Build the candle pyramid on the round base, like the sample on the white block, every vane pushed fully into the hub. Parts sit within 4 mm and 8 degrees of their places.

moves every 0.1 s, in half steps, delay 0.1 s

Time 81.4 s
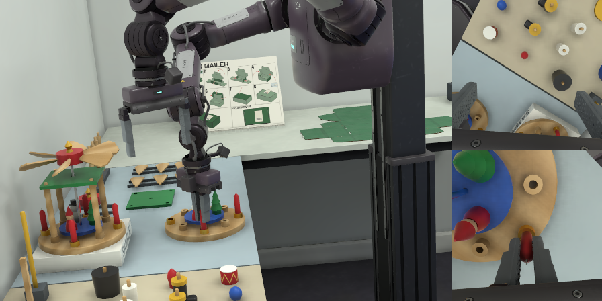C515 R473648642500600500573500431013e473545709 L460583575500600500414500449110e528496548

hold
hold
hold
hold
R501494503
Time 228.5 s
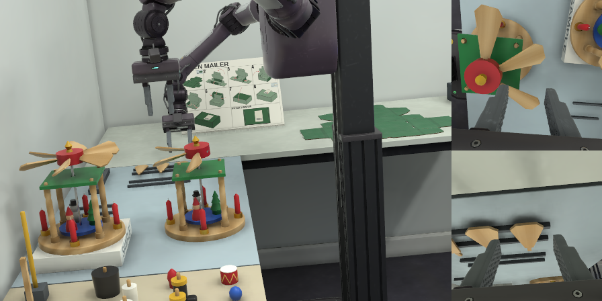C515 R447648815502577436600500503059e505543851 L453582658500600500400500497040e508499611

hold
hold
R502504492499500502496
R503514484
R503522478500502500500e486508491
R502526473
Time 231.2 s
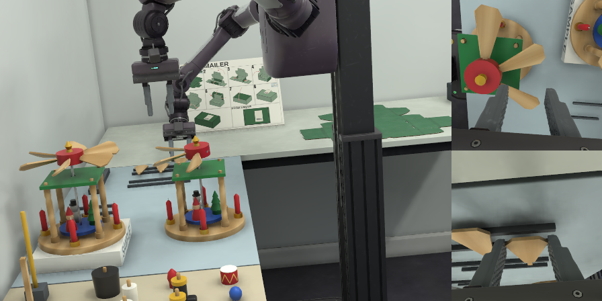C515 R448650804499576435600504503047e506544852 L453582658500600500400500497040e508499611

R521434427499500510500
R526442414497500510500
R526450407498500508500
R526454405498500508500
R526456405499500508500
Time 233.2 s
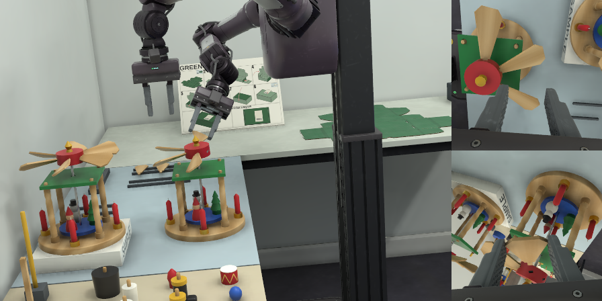C515 R472608703462566436587549499047e480557825 L453582657500600500400500497040e508499611

R500500485499500502500
R503498499
hold
hold
hold
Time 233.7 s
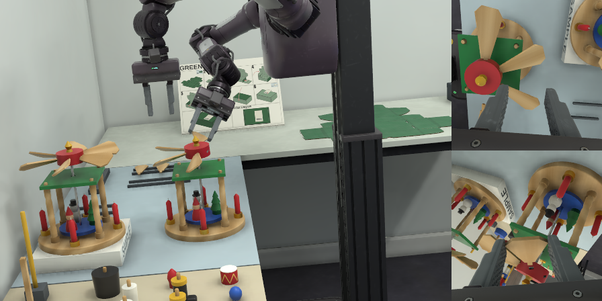C515 R472608701461566436587550499047e479558823 L453582658500600500400500497040e508499611

hold
R501500503
R501502504
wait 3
R503496490503500497500
R504492480506500496500
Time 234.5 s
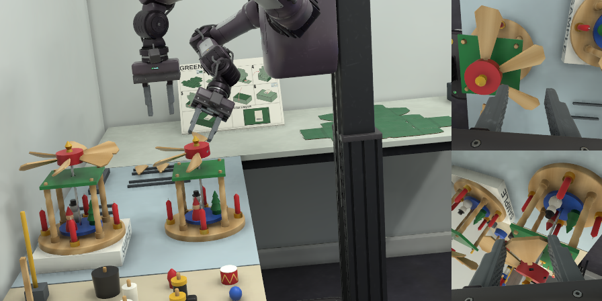C515 R472609701461566436587550499047e478559822 L453582658500600500400500497040e508499611

R503492478506500494500
R503494478504500495500
R504496482503500497500
R504498489
R501498490
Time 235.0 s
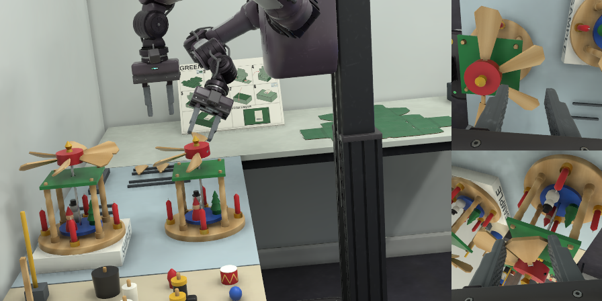C515 R472607695465571439589546501047e474560812 L453582657500600500400500497040e508499611

R501498490
R503498490
R502500492
R501500496
hold
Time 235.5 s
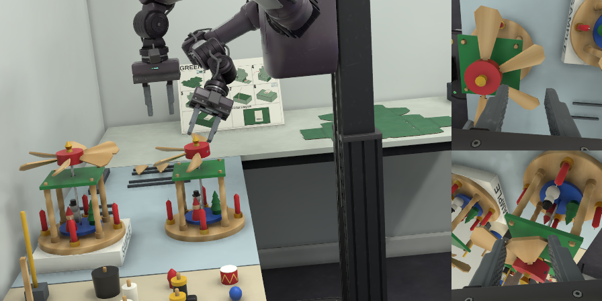C515 R472607692464571439589546501047e473561809 L453582658500600500400500497040e508499611

hold
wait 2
R503498497
R503498490
R501500492
R499500496
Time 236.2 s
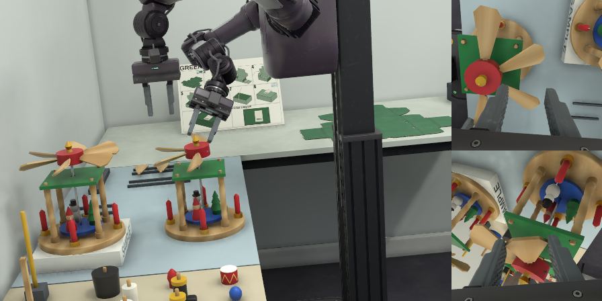C515 R472607690464571439589546501047e472562807 L453582658500600500400500497040e508499611

R503500499
R503498499500500500524
hold
hold
hold
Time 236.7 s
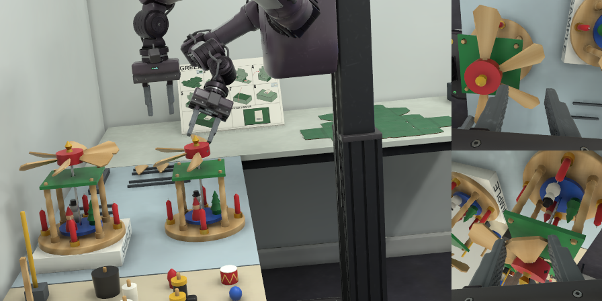C515 R472607690465571439589546501047e472562807 L453582658500600500400500497040e508499611

hold
hold
R503500503
R501506503497498503500
R497512501494498506500
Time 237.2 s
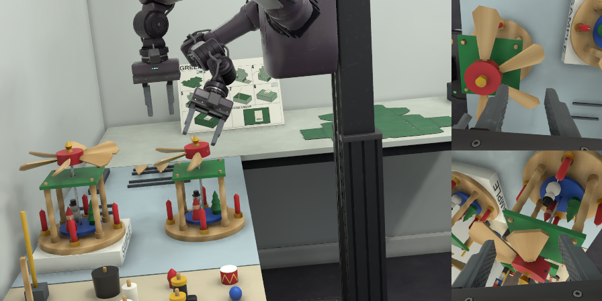C515 R472608689464570439589546502071e472562807 L453582657500600500400500497040e508499611

R495514503494498506500
R491512501496494505488
R487506500497488503500
R485504501497482501500e496476518
R479502500500476500500
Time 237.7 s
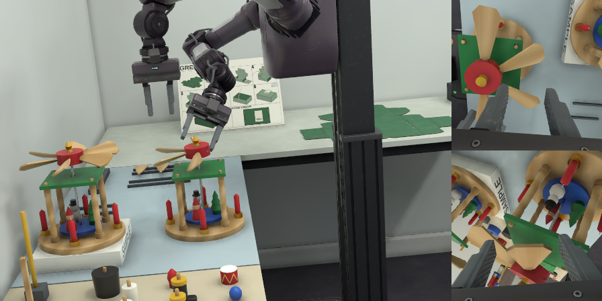C515 R469611689466567433586550506071e473559813 L453582658500600500400500497040e508499611

R476498496500470500500
R475498494500468500500
R477498495500468500500
R477498493500468500500
R478498491500468500500
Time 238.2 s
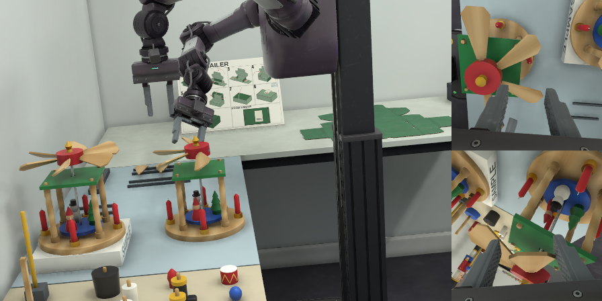C515 R463611688484567427582550528059e471554814 L453582658500600500400500497040e508499611

R477498486498468499500
R479498487500468500500
R480498485500468500500
R482498486500468500500e480476458
R482498484500468500500e480474452
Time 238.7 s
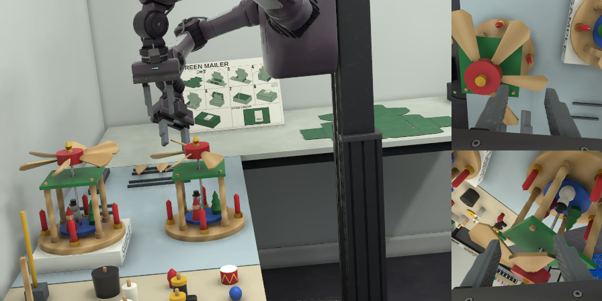C515 R455611683510566426568550554059e466548805 L453582658500600500400500497040e508499611

R483498482500470500500
R485500481500470500500
R488498479500468500500
R489498482500470500500
R491498482500474500500
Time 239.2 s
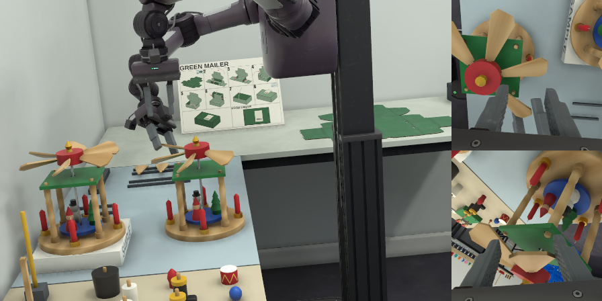C515 R451611677533566433548550572059e462542788 L453582658500600500400500497040e508499611

R494498486500480500500
R497498491499484502500
R497496495499488502500
R499498497500492500500
R501498498
